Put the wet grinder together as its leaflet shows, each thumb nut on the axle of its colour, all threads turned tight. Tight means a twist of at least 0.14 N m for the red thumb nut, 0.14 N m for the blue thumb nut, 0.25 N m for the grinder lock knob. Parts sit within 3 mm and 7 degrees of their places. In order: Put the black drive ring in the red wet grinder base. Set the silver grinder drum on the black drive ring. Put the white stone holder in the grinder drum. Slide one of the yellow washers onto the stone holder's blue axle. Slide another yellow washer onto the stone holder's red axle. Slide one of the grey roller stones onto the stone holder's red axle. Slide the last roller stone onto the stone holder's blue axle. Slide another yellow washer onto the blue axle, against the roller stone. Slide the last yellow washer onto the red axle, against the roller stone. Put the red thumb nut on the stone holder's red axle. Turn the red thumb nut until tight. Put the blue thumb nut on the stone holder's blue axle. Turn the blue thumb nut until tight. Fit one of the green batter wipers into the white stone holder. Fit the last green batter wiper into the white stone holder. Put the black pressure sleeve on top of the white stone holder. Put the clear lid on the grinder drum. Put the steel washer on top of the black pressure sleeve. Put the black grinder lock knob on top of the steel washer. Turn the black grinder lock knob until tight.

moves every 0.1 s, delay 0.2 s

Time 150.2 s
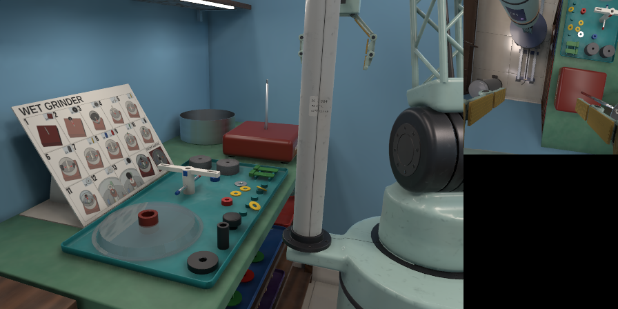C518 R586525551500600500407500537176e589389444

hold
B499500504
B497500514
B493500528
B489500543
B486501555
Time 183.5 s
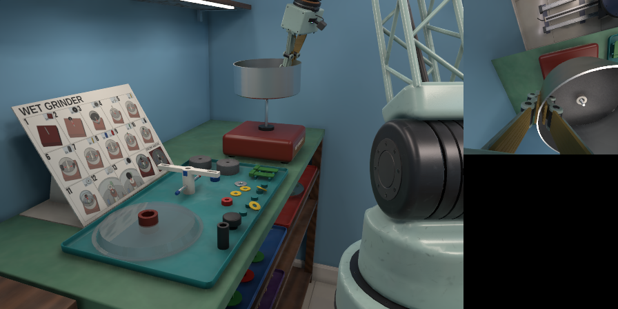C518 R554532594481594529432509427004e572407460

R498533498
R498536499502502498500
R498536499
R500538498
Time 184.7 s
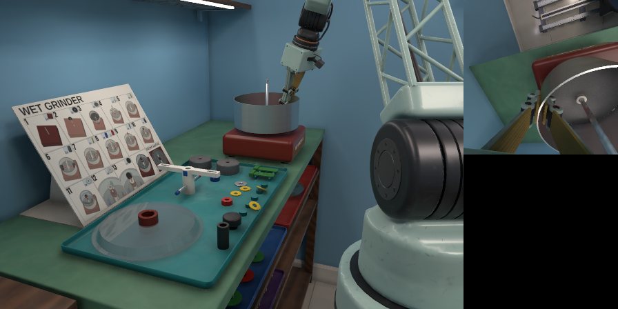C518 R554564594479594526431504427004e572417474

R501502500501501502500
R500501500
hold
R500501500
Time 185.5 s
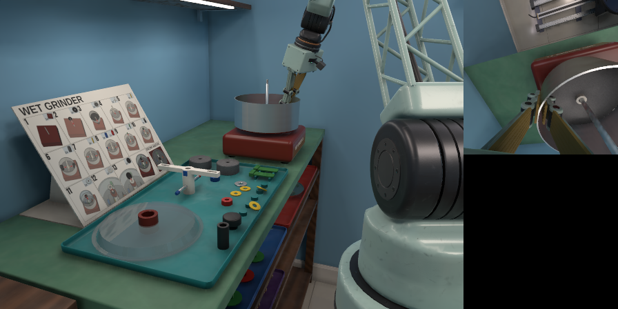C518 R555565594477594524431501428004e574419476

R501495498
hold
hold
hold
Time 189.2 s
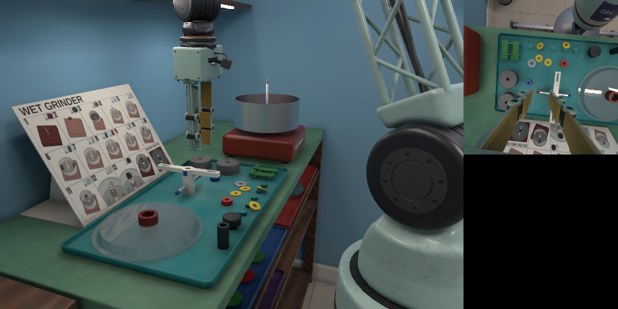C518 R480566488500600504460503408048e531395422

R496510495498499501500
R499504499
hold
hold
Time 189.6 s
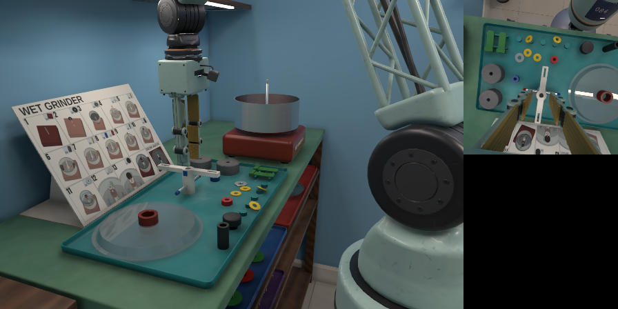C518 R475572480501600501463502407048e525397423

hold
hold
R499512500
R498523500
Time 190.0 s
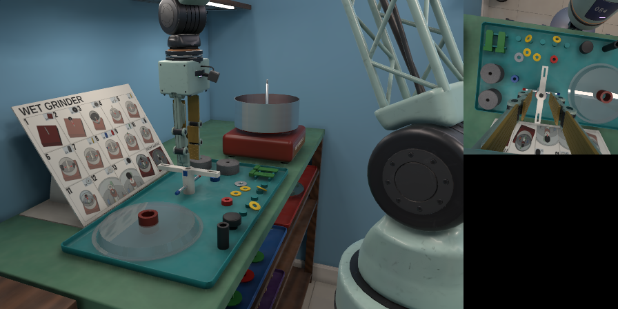C518 R475573480500600501463501407048e525397424

R497528500499500500500
R499522499
R500513500
hold
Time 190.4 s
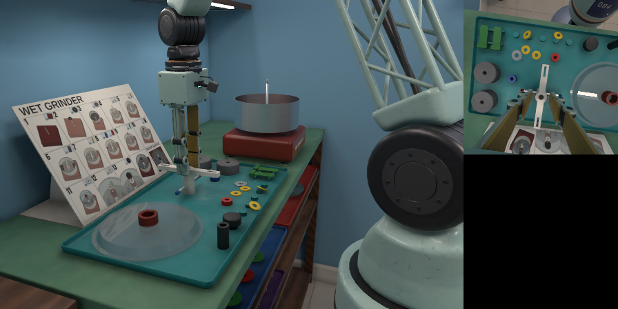C518 R474580480501600500463500407048e521400428

hold
R500499500501500501477
hold
hold
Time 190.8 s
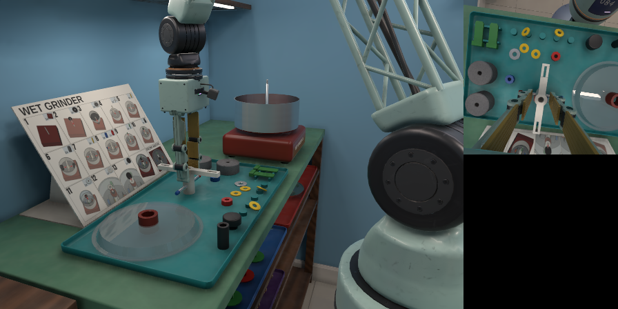C518 R474583480500600500463500407048e519402430

R499500500
hold
hold
R500500500
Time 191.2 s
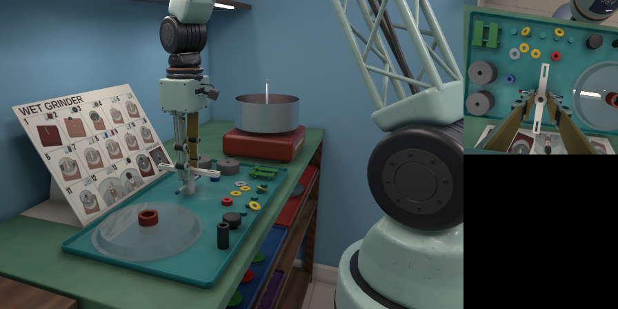C518 R474583480499600500463500407034e520401430

hold
hold
R500488501
R501474503
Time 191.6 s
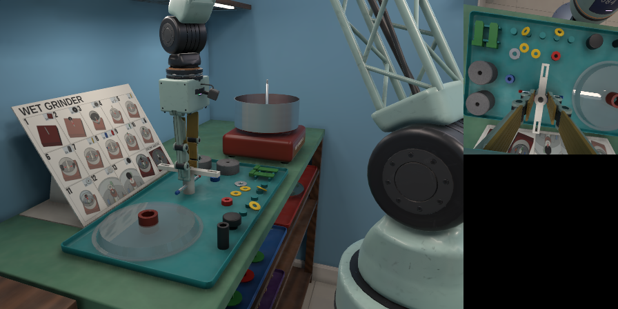C518 R474583480499600501463500407034e520401430

R506461508
R510459517
R517461526
R521466535
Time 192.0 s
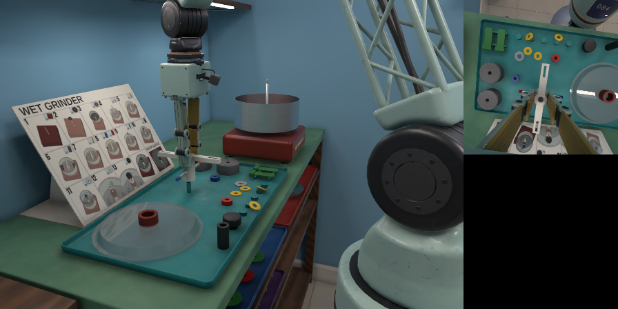C518 R475572482499600501463500407034e525398425

R525472541
R527474544500501499500
R528475545
R528475545
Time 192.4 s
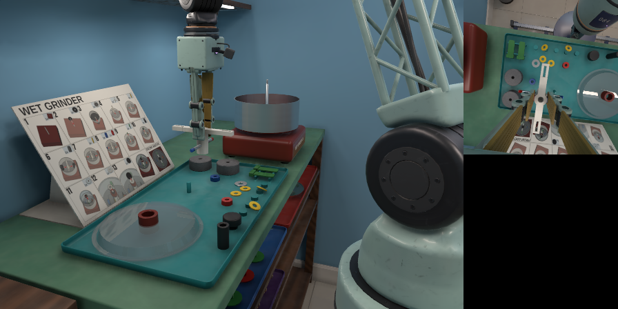C518 R485558496498600499463499407034e535394424

R528475545
R528475546
R528475546
R528475546
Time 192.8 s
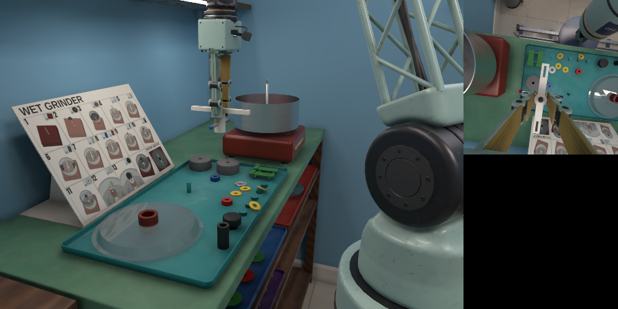C518 R496548514498600499463498407034e542395429

R528475545
R528475546
R528475546
R528476546
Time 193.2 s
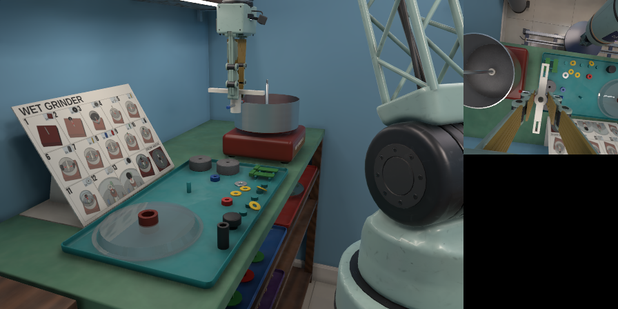C518 R508537533498600499463498407034e547396436

R528476546
R528476546
R528475545
R527476545
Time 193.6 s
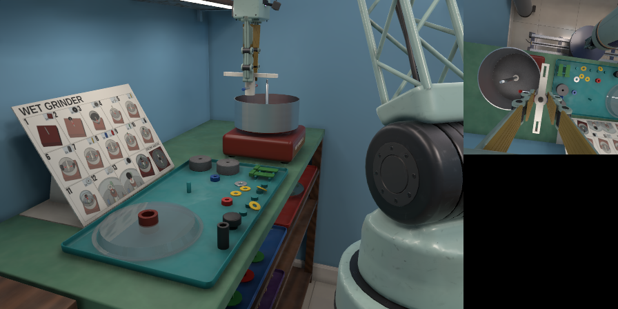C518 R520527551499600499463498407034e551400444

R526477543
R523481539
R516491527
R508502514
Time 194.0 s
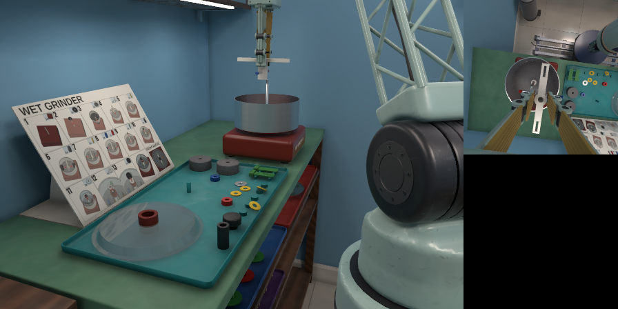C518 R531516569499600499463498407034e555405455

R502506505
hold
hold
hold
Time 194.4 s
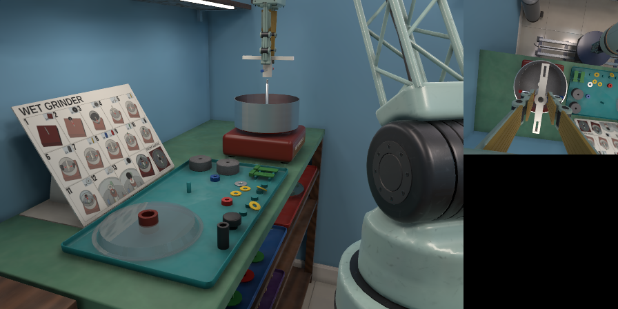C518 R535516574499600500463499407034e557408460

hold
R500506500
R500512499
R500518499
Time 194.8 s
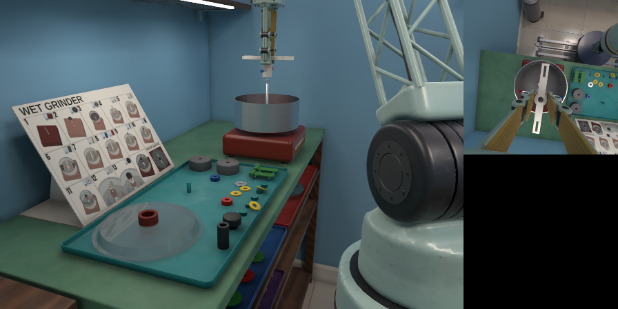C518 R535516574499600500463500407034e556408460

R500520499
R500523500
R500526500
R500533500
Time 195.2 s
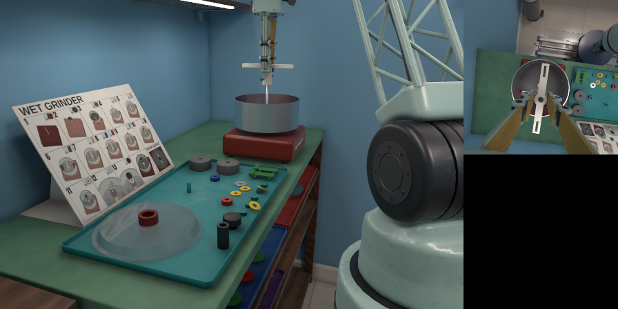C518 R535524574500600500462500407034e556409461

R500539500
R500543500
R500541499
R500531499
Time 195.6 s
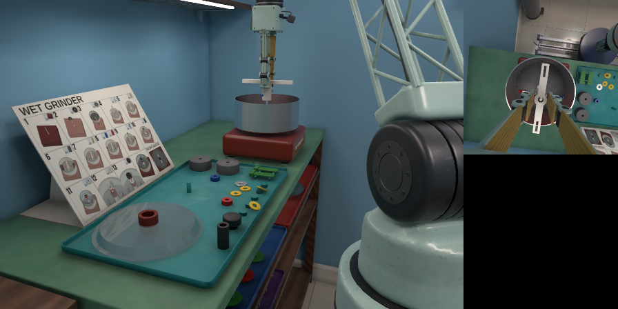C518 R535539574500600500463500407034e556412465

R500522500
R500516500
R500512500
R500506500
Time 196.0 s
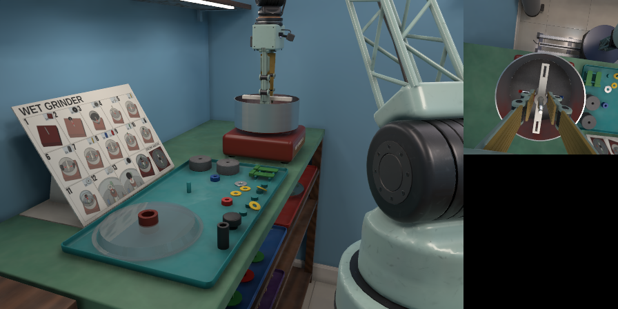C518 R535551574500600500463500407034e555415469

hold
hold
R500502500500500500514
hold
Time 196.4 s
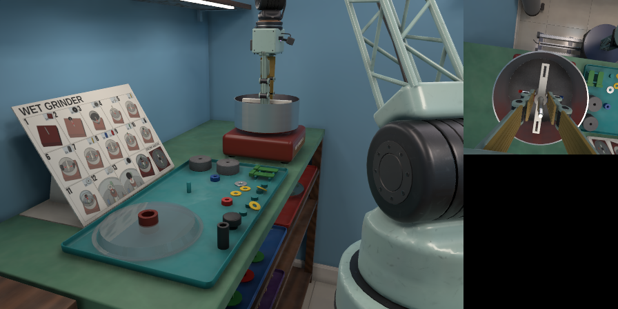C518 R535553574499600500463500407034e555416470

hold
hold
hold
hold
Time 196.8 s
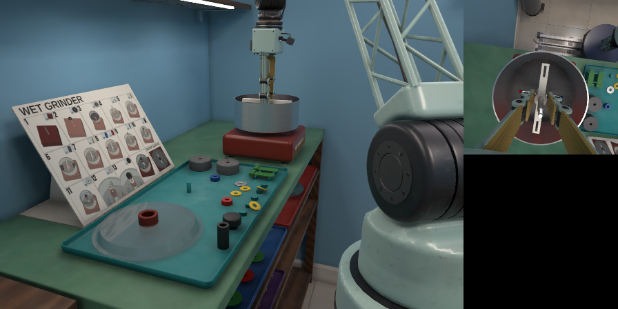C518 R535554574499600500463500407035e555415470

hold
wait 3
R500488500499504500500
R500474500498508501500
R500458500497513503500
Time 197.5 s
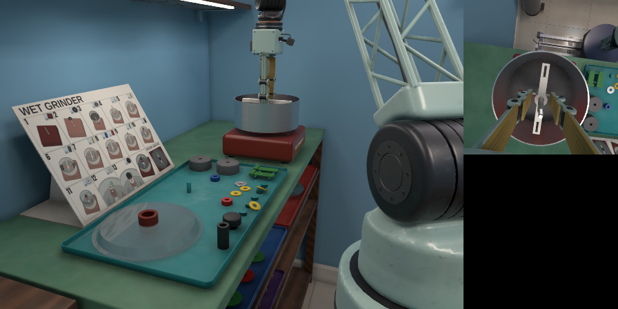C518 R535554574499600500463500407048e555416470

R500451500496516503500
R500447500495518503500
R499446499494518503500
R500452497494519503500
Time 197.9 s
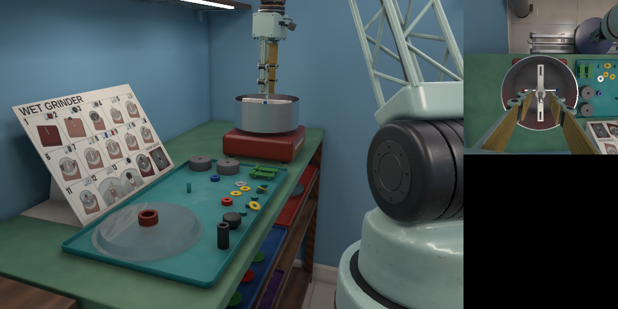C518 R535539574496600498448496415048e557413467

R499462492494519503490
R498480483493520503500
R497497475492520502500
R497516465491521502500
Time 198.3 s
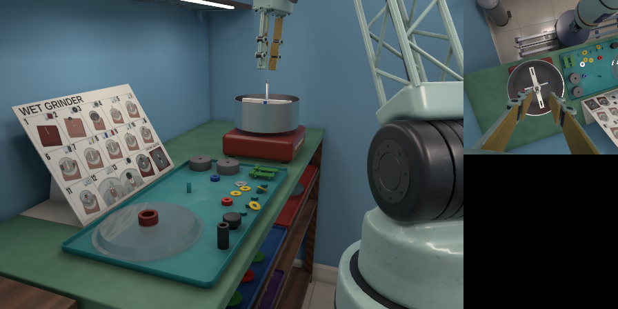C518 R535519572491599493427489432048e559410464

R496526458491522502500
R496531455491523502500
R495532454490523501500
R496532454490523501500
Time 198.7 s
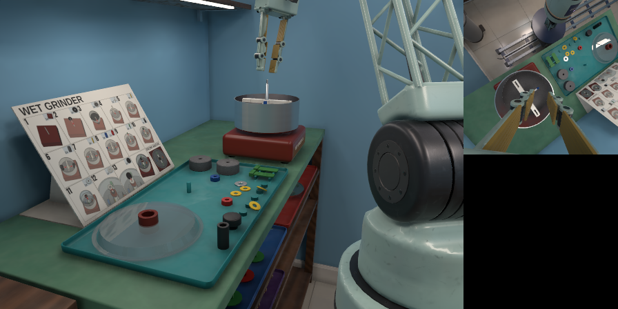C518 R533523559485598486411481459038e561407458

R496532454489523500500
R496531454489522500500
R496532455488522500500
R496532455488522499500
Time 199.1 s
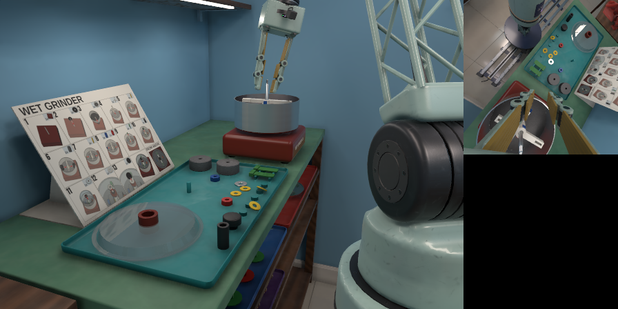C518 R531537540478596480403476493038e563403452

R497532455488522499500
R496532455488521498500
R497532455487521498500
R496532455487520497500
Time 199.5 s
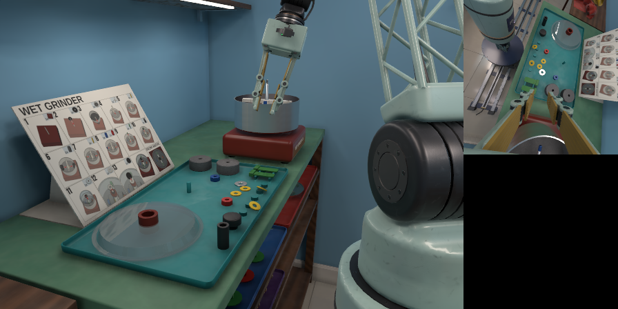C518 R528550522471592474406478528038e564401450

R497532455487520497500
R496531455486520497500
R496531455486520496500
R496531456486519496500
